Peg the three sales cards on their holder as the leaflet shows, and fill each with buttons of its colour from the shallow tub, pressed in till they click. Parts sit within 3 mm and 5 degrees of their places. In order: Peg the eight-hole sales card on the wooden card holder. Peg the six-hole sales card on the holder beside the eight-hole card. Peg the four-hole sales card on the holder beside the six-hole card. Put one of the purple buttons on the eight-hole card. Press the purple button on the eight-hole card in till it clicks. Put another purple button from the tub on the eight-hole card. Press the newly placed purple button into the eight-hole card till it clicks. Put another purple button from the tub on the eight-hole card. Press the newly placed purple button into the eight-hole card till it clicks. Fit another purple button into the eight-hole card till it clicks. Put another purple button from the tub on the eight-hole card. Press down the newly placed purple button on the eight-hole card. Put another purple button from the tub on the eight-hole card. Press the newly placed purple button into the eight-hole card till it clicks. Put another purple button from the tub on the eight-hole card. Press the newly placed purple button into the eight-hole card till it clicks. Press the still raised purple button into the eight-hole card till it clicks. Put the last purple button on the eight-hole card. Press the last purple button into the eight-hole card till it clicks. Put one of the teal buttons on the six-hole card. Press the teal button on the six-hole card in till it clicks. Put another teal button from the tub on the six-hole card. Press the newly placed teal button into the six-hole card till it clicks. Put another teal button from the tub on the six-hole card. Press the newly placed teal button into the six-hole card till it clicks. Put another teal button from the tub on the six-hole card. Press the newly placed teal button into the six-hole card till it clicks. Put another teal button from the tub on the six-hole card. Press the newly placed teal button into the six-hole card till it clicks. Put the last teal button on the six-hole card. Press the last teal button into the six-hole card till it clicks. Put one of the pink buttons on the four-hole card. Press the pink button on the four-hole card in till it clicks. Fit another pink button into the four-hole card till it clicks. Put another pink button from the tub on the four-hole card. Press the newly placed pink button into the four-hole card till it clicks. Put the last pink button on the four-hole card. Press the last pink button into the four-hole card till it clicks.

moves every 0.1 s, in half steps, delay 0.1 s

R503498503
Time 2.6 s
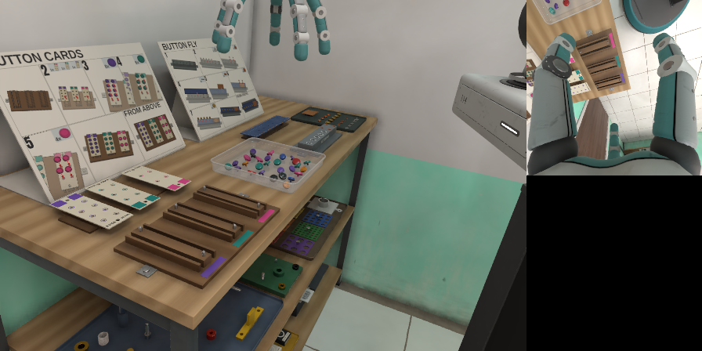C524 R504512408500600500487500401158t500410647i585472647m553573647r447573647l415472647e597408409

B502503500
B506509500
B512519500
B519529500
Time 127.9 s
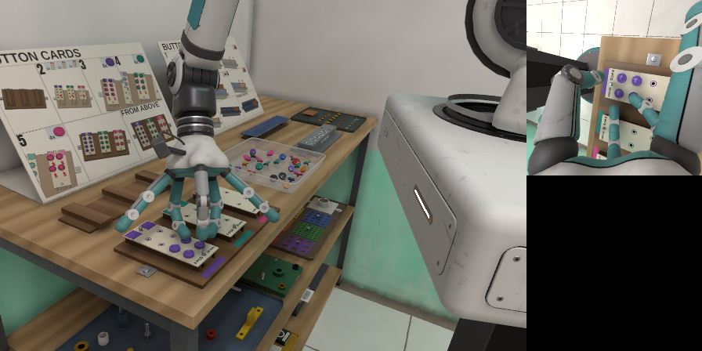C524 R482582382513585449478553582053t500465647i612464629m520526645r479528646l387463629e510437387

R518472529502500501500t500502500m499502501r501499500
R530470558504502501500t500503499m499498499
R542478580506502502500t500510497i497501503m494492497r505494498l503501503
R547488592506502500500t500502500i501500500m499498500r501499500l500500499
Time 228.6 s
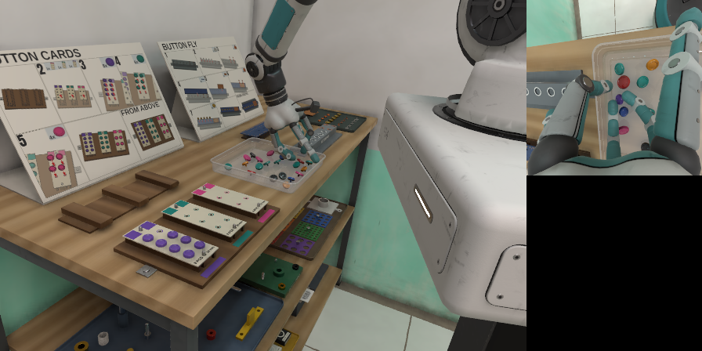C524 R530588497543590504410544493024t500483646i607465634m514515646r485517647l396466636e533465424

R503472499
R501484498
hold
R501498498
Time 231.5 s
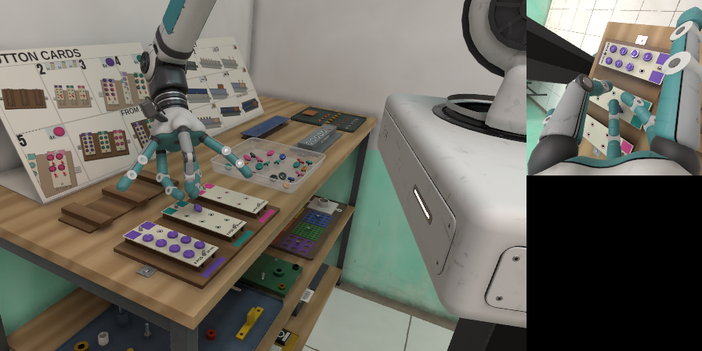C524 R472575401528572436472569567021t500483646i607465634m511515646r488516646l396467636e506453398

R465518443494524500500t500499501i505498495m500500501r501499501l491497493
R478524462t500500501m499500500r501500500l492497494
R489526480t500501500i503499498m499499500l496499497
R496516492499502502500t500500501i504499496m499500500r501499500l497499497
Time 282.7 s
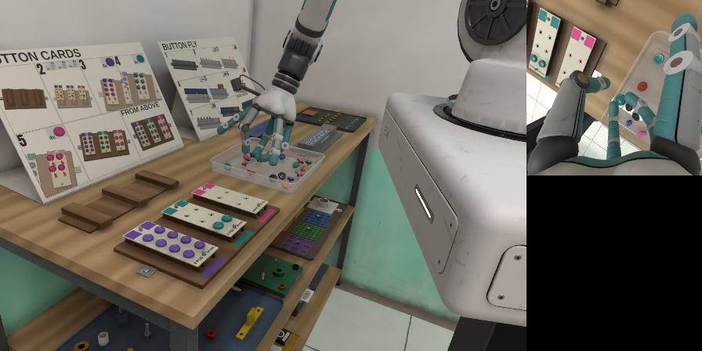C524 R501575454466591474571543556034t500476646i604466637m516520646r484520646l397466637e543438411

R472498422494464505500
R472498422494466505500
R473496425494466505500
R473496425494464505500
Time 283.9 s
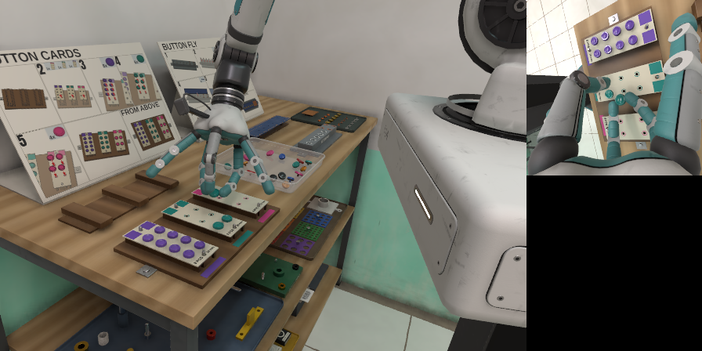C524 R483576404495583444507556583033t500476646i604466637m516520646r484520646l397466637e520437398

R489522467497486501500
R493522481
R499514491
hold
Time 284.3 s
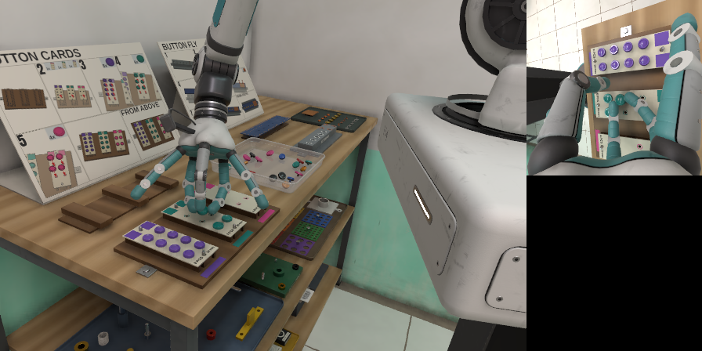C524 R480580398500582443500557582033t500476646i604466637m516520646r484520646l397466637e516441398

hold
hold
hold
R502498501
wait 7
R502508501
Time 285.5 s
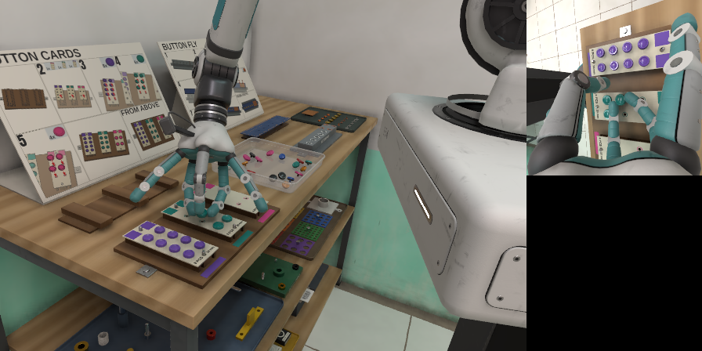C524 R480580398500582443500557582033t500476646i604466637m516520646r484520646l397466637e516440398

R502516501
R502514501
R503508499
R502502501
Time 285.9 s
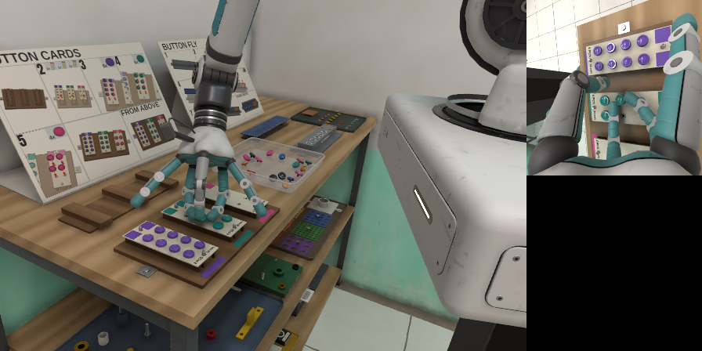C524 R480583398500582443500557582033t500476646i604466637m516520646r484520646l397466637e515442399

R502500501
Rt500499500i502499498m499500500r501500500l497500498
Rt500497500i506498495m500502500r500502500l493498495
R501496496t500493501i509497492m502506501r497506501l491497492
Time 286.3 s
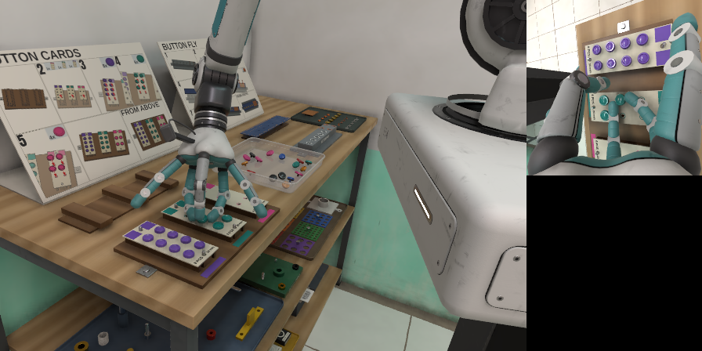C524 R480584398500582443500557582034t500476646i604466636m516520646r484519646l396466636e515443399

R502494494t500497501m500503500r499503501
R502494492t500495501m502506501r498506501
R502492492t500494500m504507500r496508500l496499496
Rt500492500m505507500r496507500
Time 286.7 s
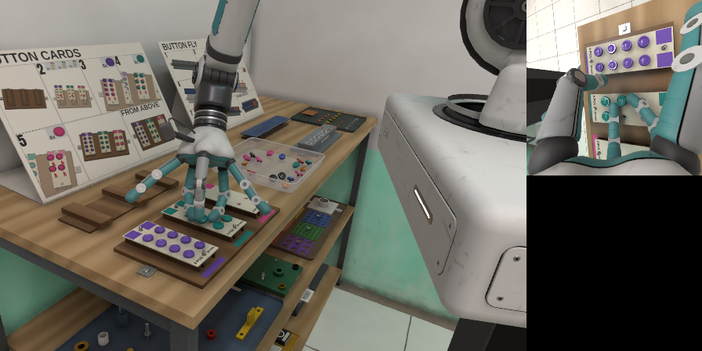C524 R480583397500582443500557582044t500470647i612463629m517524647r482524647l391464632e515442398

Rm504504500
R501498498498500499500m502502500
Rr498501500
R503500499
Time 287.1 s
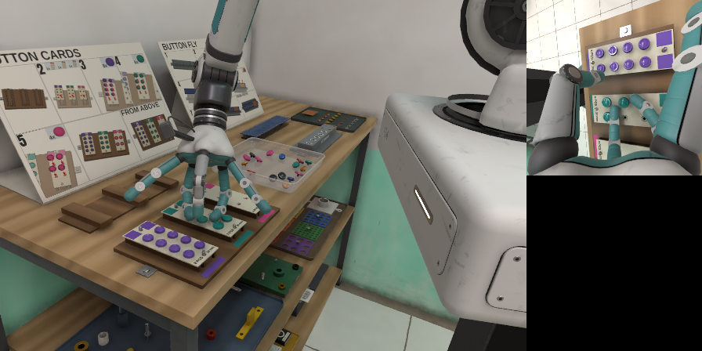C524 R480582397500582442500558582056t500463647i613463629m521529647r479529647l390464632e515442398

hold
Rr499501500
R501494496
R501484496r499502501
R501480496r500501500
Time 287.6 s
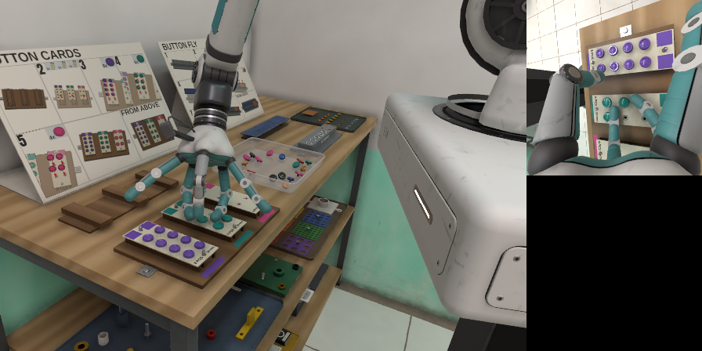C524 R480582397500582442500558582057t500463647i613463629m521529647r478529646l390464632e515441398

R503484499
R490492497504500499500r501499500
R472498495509500499500
R466502494510500501500
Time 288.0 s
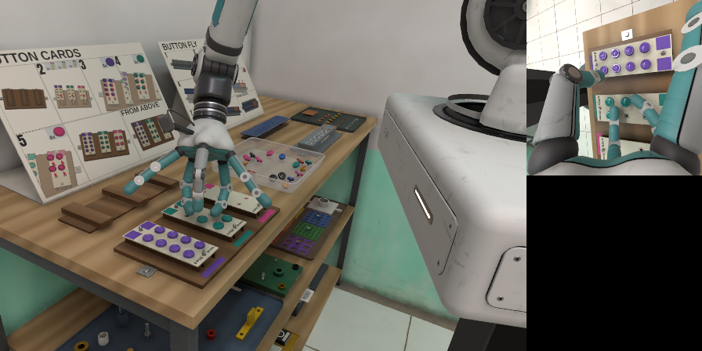C524 R480579397500582443500557582058t500463647i613463629m521530647r478530646l390464632e516439396

R482504497
R498504499502500501500
R504504501
R502506501
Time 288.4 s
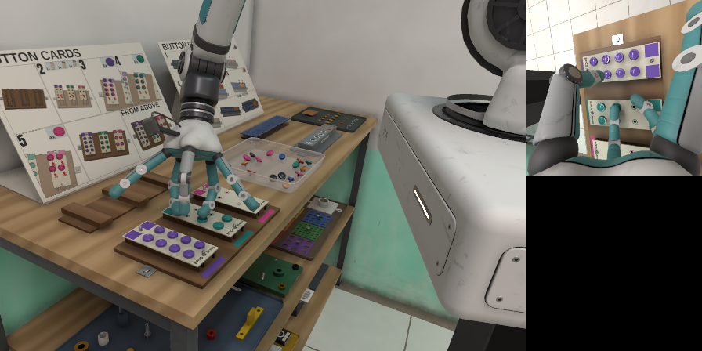C524 R475580396500585447500553585057t500463647i613463629m521530647r479529647l390464632e514439394

R503508499
R503506499
R503504499r499502501
Rr499503501
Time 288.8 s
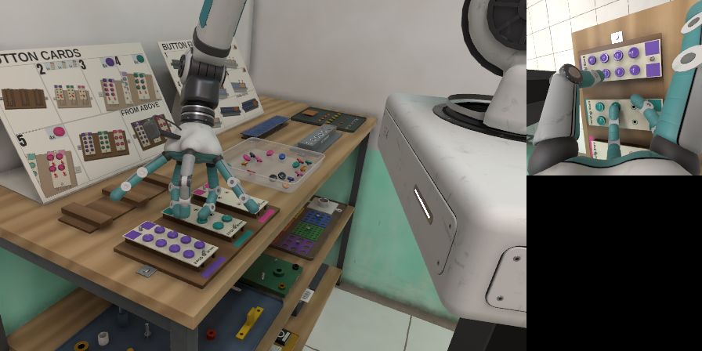C524 R475581396500585447500553585056t500463647i613463629m521530647r479527646l390464632e513440395

Rr499504501
Rr499505502
R505492504r499506502
R514476515500502500500r499507502
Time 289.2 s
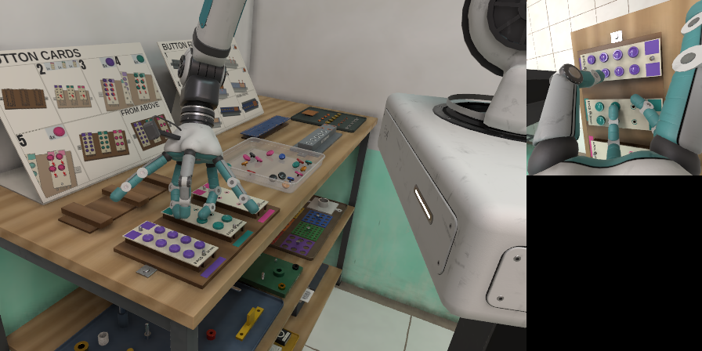C524 R475582396500585447500553585056t500463647i613463629m521530647r479527646l390464632e513440395

R528468538502510501500r500502501l497499497
R543472564506522500500t500506498i499501502m497495498r504494498l498499498
R552482581509528499500t500501500i501500500m499499500r501497499l497499497
R555492584511530499500t500504499i500500501m498497499r502496499
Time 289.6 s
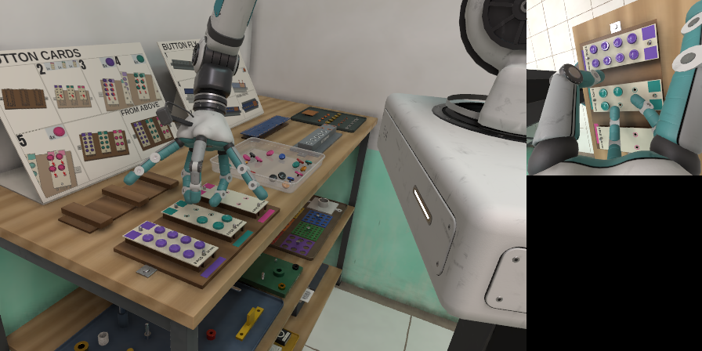C524 R480577404496586449507551586057t500464646i613463629m521529646r479530647l390464632e519436396

R555498586511528499500t500511496i496501503m494492497r506491497l499500499
R555500586509528497500t500500501i499500500m499500500r500499500l497499497
R555500586509528497500t500506498i498501502m496495498r503495498l498500499
R555500584509528497500t500493503i503499498m503504502r496504502l496499496
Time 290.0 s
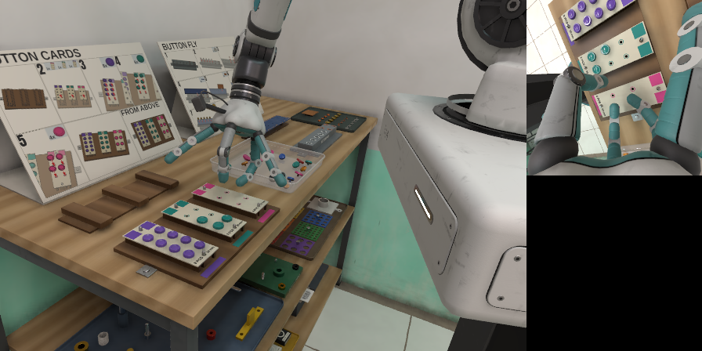C524 R491576423487589457526545585040t500473644i610464631m517523644r484523645l391465633e530435403

R555498586510528495500
R555498586510528495500t500495502r497504502
R553498586510528495500
R554500584508526494500
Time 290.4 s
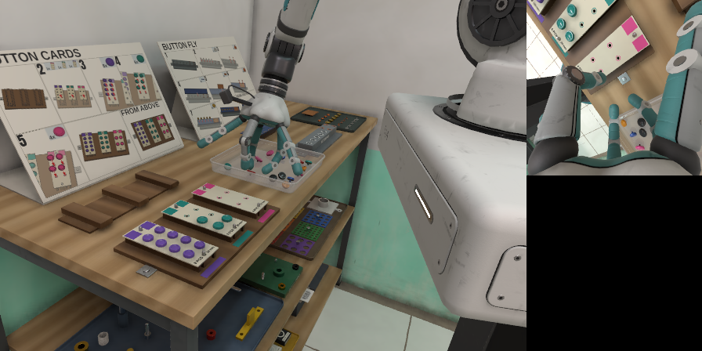C524 R503576442481592466545539581050t500466647i612464630m519526646r480526646l388464630e538436408

R553500586508526494500
R553500586508528494500
R553502586509528492500
R551506585509528492500
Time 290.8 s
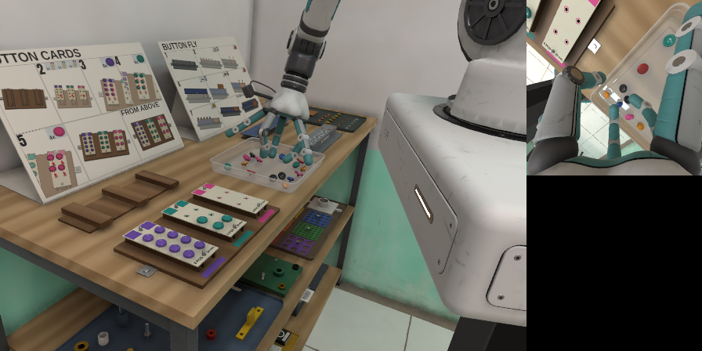C524 R514577461479595475562532572051t500466647i612464630m520527646r480527647l387464629e545439414

R547510578509526492500
R539518564506522494500
R527524546506516495500
R515526526
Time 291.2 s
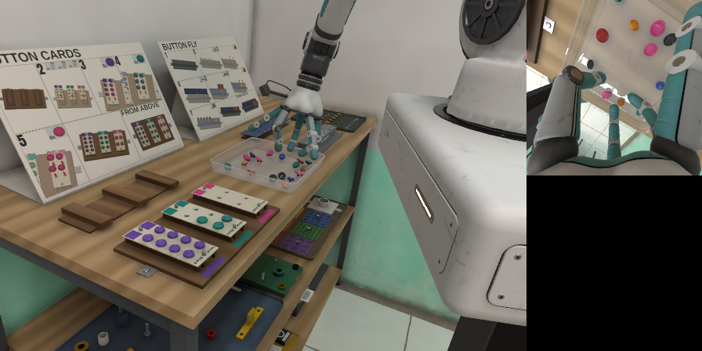C524 R523579479480597484576526560051t500466647i612464630m520527646r480527647l387464629e550446419

R508520509
hold
R501500498
hold
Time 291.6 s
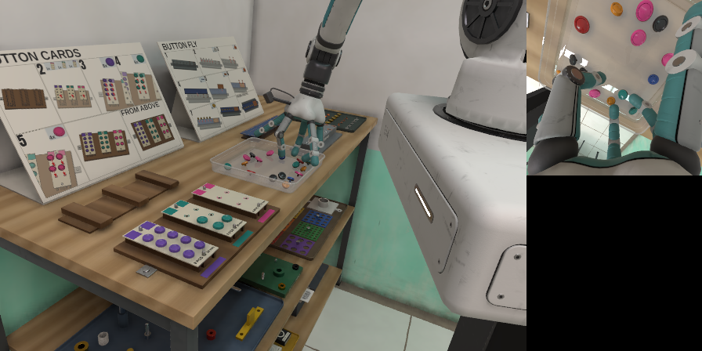C524 R526584482481597485578524558051t500466647i612464630m520527646r480527647l387464629e551449422

hold
hold
hold
R499498497
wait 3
R487502488
R476506478
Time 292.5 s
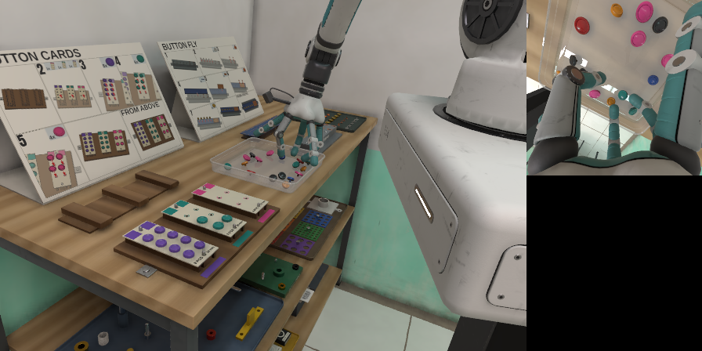C524 R525584482481597486578524558051t500466647i612464630m520527646r480527647l387464629e551449422

R481512481
R494518492
R501518498
R502514501
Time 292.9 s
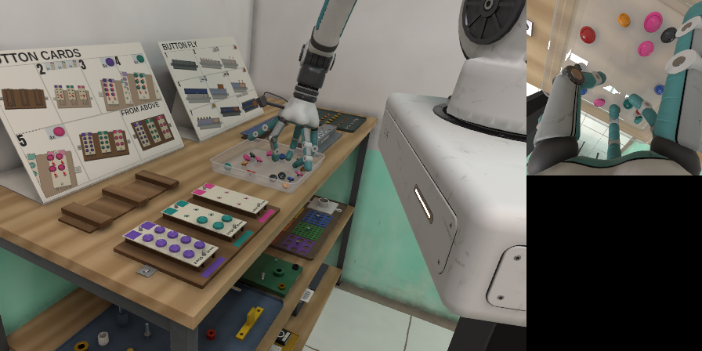C524 R522587479481597486578524558051t500466647i612464630m520527646r480527647l387464629e549450422

R506506502500498500500
R509502505
R511498505
R511498505t500502500m499499500r501498500
